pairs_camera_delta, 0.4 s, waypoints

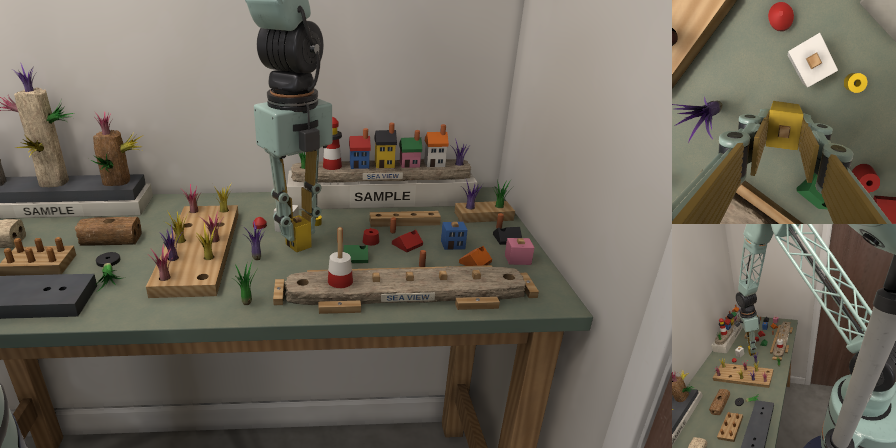R -75 0 1068, 0 89 46, 81 -27 52, 35. Base. Camera 544, -1 -89 -46

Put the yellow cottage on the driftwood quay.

position x=+19 y=-25 z=-31 rotation rx=+0.0 ry=-5.0 rz=-2.8 grip=-10 | base forward=+0 left=+0 turn_left=+0.0
